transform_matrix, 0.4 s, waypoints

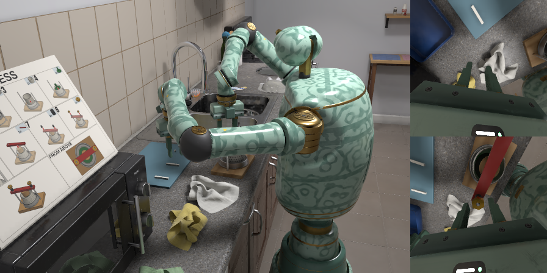R 331 20 169, 0 1 -100, -88 -48 0, 42. L 476 176 160, 1 0 -100, -80 -60 -1, 30. Base. Camera 59 1314 726, 24 -89 -39, -97 -25 -4
right matrix: 0.477 -0.879 -0.004 0.331 -0.879 -0.477 0.010 0.020 -0.011 -0.002 -1.000 0.169; gripper: 0.042
left matrix: 0.598 -0.801 0.012 0.476 -0.801 -0.598 0.001 0.176 0.006 -0.010 -1.000 0.160; gripper: 0.030
base: 0.000 0.000 0.000

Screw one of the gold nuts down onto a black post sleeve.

right matrix: 0.970 -0.244 -0.003 0.332 -0.244 -0.970 0.006 0.019 -0.005 -0.005 -1.000 0.168
left matrix: 0.592 -0.806 0.013 0.476 -0.806 -0.592 0.004 0.176 0.005 -0.012 -1.000 0.160
base: 0.001 0.000 0.000
